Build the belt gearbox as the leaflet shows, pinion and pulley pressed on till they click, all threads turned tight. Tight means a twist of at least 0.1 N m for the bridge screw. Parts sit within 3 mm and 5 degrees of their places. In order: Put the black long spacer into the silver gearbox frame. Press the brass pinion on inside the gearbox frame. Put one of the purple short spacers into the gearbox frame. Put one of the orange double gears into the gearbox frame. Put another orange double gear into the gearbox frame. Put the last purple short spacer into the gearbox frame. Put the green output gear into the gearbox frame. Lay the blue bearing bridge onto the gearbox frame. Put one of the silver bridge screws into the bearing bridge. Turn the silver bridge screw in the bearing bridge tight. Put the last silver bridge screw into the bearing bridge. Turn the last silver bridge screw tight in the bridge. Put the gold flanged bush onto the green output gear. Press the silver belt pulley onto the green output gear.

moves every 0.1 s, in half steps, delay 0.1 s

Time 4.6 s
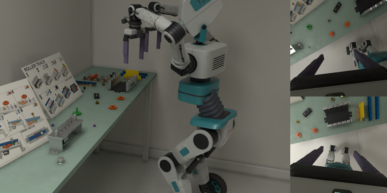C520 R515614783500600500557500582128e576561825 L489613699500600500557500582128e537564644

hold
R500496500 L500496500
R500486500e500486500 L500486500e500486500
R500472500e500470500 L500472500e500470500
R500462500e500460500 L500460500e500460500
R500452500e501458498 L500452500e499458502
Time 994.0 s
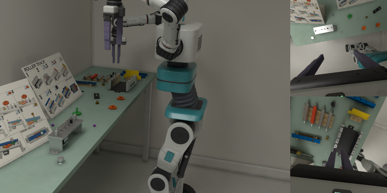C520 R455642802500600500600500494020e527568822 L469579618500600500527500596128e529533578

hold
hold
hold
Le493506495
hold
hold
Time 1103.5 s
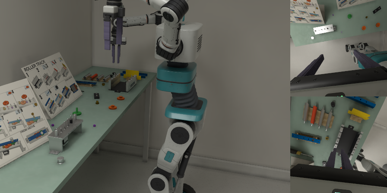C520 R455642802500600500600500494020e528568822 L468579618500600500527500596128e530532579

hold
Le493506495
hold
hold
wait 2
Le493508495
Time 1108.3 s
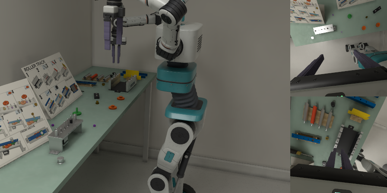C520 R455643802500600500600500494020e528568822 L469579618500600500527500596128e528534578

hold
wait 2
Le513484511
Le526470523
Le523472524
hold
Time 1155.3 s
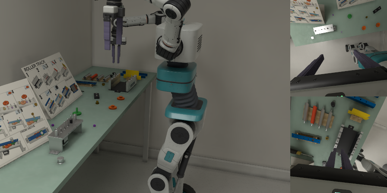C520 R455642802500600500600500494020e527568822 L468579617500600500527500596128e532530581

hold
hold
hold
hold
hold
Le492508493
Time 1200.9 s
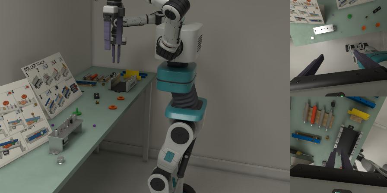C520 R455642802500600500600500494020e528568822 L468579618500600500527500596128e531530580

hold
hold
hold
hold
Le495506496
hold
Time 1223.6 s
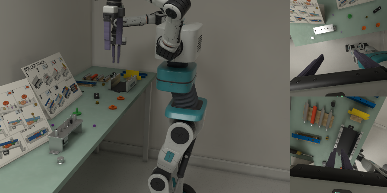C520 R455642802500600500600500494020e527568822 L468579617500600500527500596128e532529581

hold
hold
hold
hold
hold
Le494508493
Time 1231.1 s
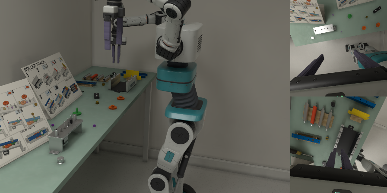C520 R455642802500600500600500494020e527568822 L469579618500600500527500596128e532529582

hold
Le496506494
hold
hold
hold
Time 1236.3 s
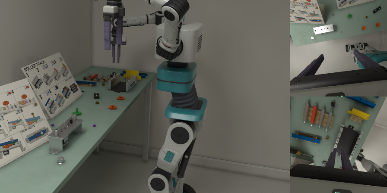C520 R455642802500600500600500494020e527568822 L469579618500600500527500596128e530531580

Le494506493
hold
hold
hold
hold
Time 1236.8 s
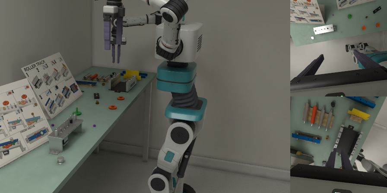C520 R455642802500600500600500494020e527568822 L468579618500600500527500596128e529532578

hold
Le493508495
hold
hold
hold
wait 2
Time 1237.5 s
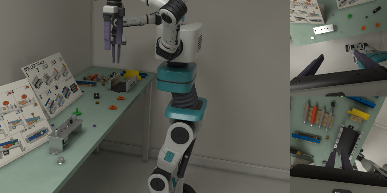C520 R455642802500600500600500494020e528568822 L469579618500600500527500596128e528534578

hold
Le493506495
hold
hold
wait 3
Le514482514
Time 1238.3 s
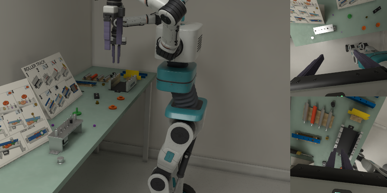C520 R455642802500600500600500494020e527568822 L468579618500600500527500596128e528534577

Le527468525
Le525474525
hold
hold
hold
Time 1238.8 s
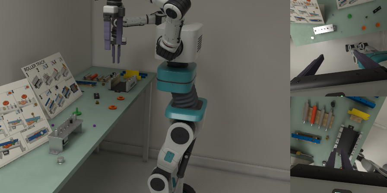C520 R455643802500600500600500494020e528569822 L469579618500600500527500596128e532529582

hold
hold
hold
Le496504494
hold
hold
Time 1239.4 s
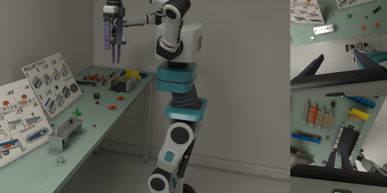C520 R455642802500600500600500494020e528568822 L468579618500600500527500596128e532530581

hold
hold
Le493506495
hold
Le494508493
hold
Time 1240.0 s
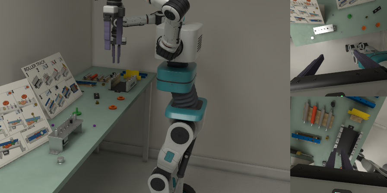C520 R455642802500600500600500494020e527568822 L469579618500600500527500596128e531531580

hold
hold
Le495504496
hold
hold
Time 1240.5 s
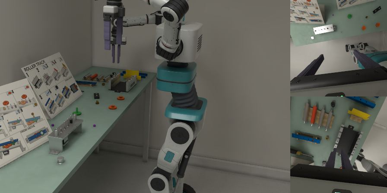C520 R455642802500600500600500494020e528568822 L468578618500600500527500596128e530532579

hold
Le493506495
hold
hold
hold
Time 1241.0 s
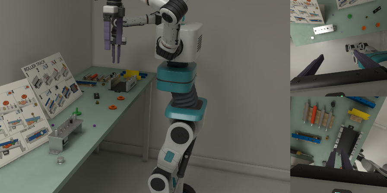C520 R455642802500600500600500494020e527568822 L468579617500600500527500596128e529533578

hold
Le495506496
hold
hold
Le495506496
hold
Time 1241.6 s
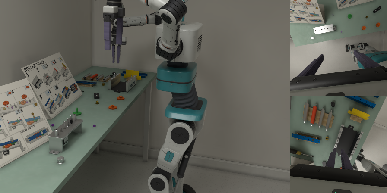C520 R455642802500600500600500494020e527568822 L469579618500600500527500596128e528534578

hold
hold
hold
Le508490507
Le521476519
Le525470525
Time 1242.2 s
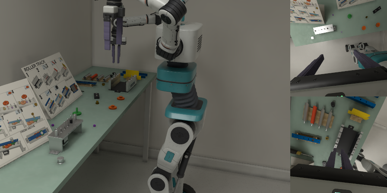C520 R455642802500600500600500494020e528568822 L468579617500600500527500596128e528534578

Le519478518
hold
hold
hold
hold
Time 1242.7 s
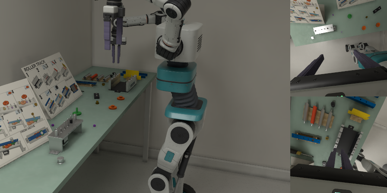C520 R455642802500600500600500494020e527568822 L468579617500600500527500596128e532529581

Le495506496
hold
hold
hold
hold
Le494506493
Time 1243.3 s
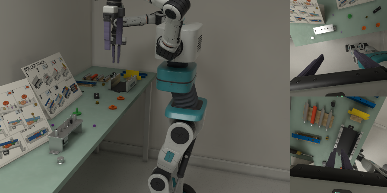C520 R455642802500600500600500494020e527568822 L468579618500600500527500596128e531530581

hold
Le494508493
hold
hold
hold
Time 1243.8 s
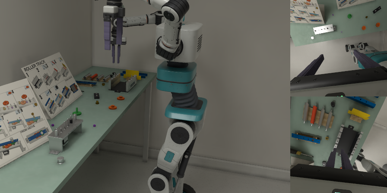C520 R455643802500600500600500494020e527568822 L469579618500600500527500596128e530531579

hold
Le493506495
hold
hold
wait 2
Le495506496
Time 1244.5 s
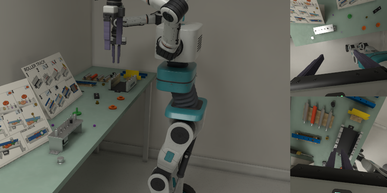C520 R455642802500600500600500494020e527568822 L468579618500600500527500596128e529532579

hold
hold
hold
hold
Le493506495
hold
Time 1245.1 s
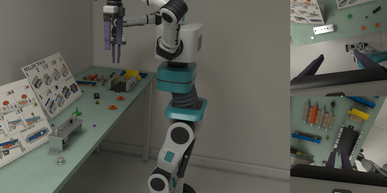C520 R455642802500600500600500494020e528568822 L469579618500600500527500596128e529533578

hold
hold
hold
hold
Le516482515
Le527470525
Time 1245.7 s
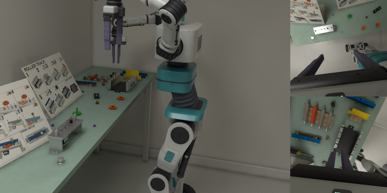C520 R455642802500600500600500494020e527568822 L468579618500600500527500596128e528534578

Le520476521
hold
hold
hold
hold
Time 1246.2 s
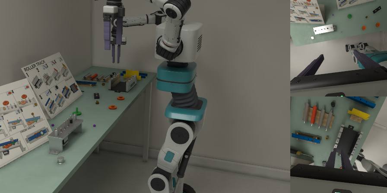C520 R455642802500600500600500494020e527568822 L468579617500600500527500596128e532529581

Le495506496
hold
hold
hold
hold
Le496506494
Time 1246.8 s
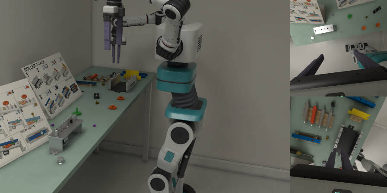C520 R455642802500600500600500494020e528568822 L468579618500600500527500596128e531530581

hold
Le492508493
hold
hold
hold
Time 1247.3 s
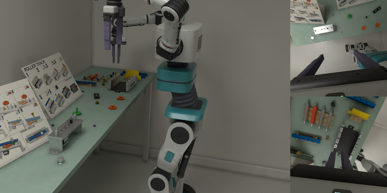C520 R455642802500600500600500494020e528568822 L469579618500600500527500596128e530532579

hold
hold
Le494508493
hold
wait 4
Le493506495
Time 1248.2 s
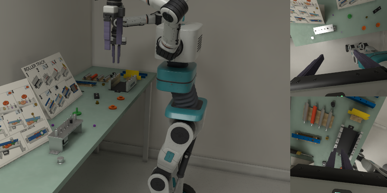C520 R455642802500600500600500494020e528568822 L468579618500600500527500596128e529533579

hold
hold
hold
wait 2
Le493506495
hold
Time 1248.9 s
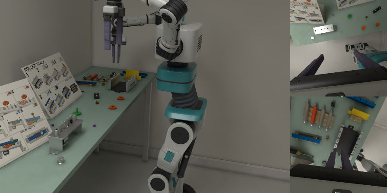C520 R455642802500600500600500494020e527568822 L469579618500600500527500596128e528533578

hold
hold
hold
Le505494504
Le516482515
Le525472525
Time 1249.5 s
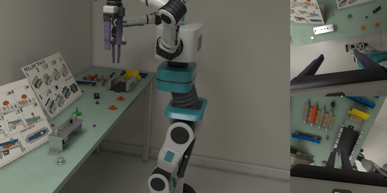C520 R455642802500600500600500494020e527568822 L468579617500600500527500596128e528534578

Le522476521
hold
hold
hold
hold
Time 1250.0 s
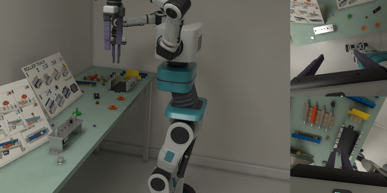C520 R455642802500600500600500494020e527568822 L469579617500600500527500596128e532529581

hold
Le492508493
hold
hold
hold
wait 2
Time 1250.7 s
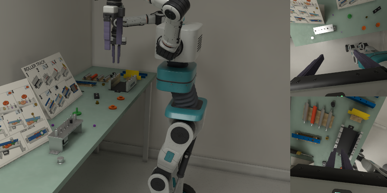C520 R455642802500600500600500494020e527568822 L468579618500600500527500596128e531530580

Le494508493
hold
hold
hold
hold
Le495506496
